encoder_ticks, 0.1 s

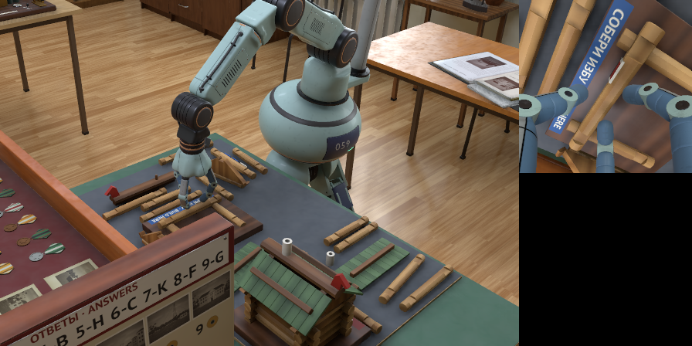R joints 77 51 75 4 53 -82, 94 -600 75, -8 0 -100, 100 4 -8, 40, tips 0 -28 146, 23 14 146, -24 14 146. Torso joints 272. Base. Camera 1205 -1325 965, -65 55 -53, 64 77 2
2925,2634,2903,2099,2649,1112,40,0,-28,146,23,14,146,-24,14,146,272,0,0,2048

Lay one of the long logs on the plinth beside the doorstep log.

2969,2577,3015,2110,2595,1057,39,0,-28,146,23,14,146,-24,14,146,272,0,0,2048
